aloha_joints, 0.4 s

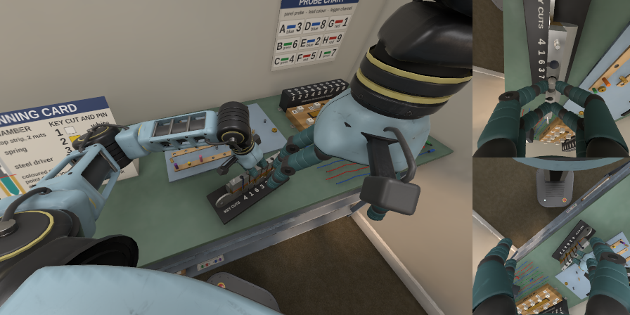R joints 128 29 -81 115 132 -98 2, 282 -44 365, 0 0 -100, 0 100 0, 112, tips 19 -66 131, 19 66 131, -19 66 131, -19 -66 131. L joints 63 43 -65 123 -117 90 132, 443 88 140, 29 -17 -94, 51 86 0, 6, tips 18 12 129, 19 -10 130, -19 -7 128, -19 5 128. Torso joints 728. Base. Head 20 50. Camera 125 27 573, 60 22 -77, 34 -94 0
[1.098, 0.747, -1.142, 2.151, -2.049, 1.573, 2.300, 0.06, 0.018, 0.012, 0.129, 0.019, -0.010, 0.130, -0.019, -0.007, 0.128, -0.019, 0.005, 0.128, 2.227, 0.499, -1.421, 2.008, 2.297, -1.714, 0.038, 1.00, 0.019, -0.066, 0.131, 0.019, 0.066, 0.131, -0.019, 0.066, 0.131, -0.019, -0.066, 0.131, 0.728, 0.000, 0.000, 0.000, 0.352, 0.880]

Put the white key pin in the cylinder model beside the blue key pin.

[1.093, 0.747, -1.147, 2.150, -2.057, 1.568, 2.300, 0.00, 0.019, 0.005, 0.127, 0.019, 0.002, 0.124, -0.019, 0.000, 0.125, -0.019, -0.001, 0.124, 2.227, 0.499, -1.421, 2.008, 2.297, -1.714, 0.037, 1.00, 0.019, -0.066, 0.131, 0.019, 0.066, 0.131, -0.019, 0.066, 0.131, -0.019, -0.066, 0.131, 0.728, 0.000, 0.000, 0.000, 0.352, 0.880]
